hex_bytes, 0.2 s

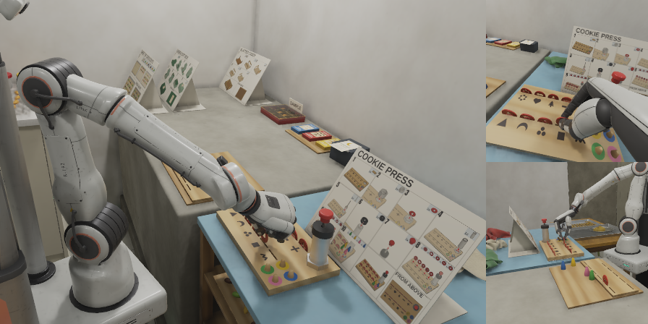R 97 628 879, -6 91 40, 97 -5 26, 0, tips 21 56 176, 23 75 178, 9 64 89, -15 61 79, -31 60 72. Base. Camera 1520, 2 44 90, 100 -6 0

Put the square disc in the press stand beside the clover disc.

7DC8088277E181C7B5FFF800800800800800800800800800800800800800800800800800800
